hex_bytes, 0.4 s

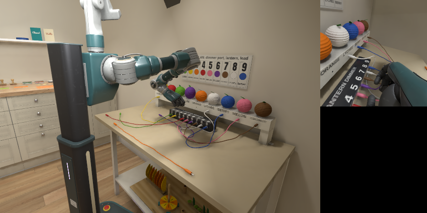R 141 318 1069, 45 88 16, 59 -16 -79, 14, tips 18 26 106, 17 67 108, 7 43 74, -10 40 66, -21 39 59. Base. Camera 442, 1 29 96, 100 -2 0

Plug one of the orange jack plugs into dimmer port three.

7F68137F5800800800DB380080080080080080080080080080080080080080080056C6907FD
